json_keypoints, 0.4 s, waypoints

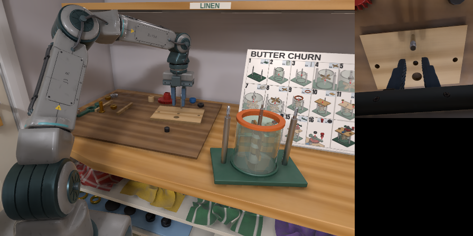R 594 -175 59, 0 -1 -100, -4 -100 1, 26. Base. Camera -259 -333 390, 89 17 -42, 19 -98 0
{"arm": {"points": [594.5, -174.5, 179.4, 594.9, -152.3, 59.3, 593.0, -198.0, 59.6]}, "base": [0.0, 0.0, 0.000]}

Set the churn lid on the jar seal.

{"arm": {"points": [632.3, -177.4, 154.7, 633.3, -156.0, 34.5, 631.4, -201.6, 35.0]}, "base": [0.1, 0.0, 0.000]}
